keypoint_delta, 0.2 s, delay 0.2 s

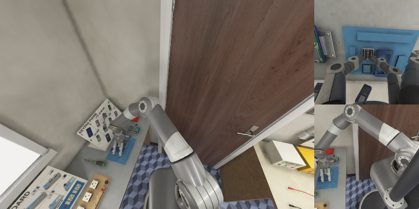R -311 945 440, 0 100 0, -25 0 -97, 18, tips 0 -22 176, 30 122 159, 0 20 178, -30 123 159. Base. Camera 1000, 0 71 70, 100 0 0

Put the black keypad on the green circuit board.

R499506495500500502498499493t500500500i500503497m500499500r500502498
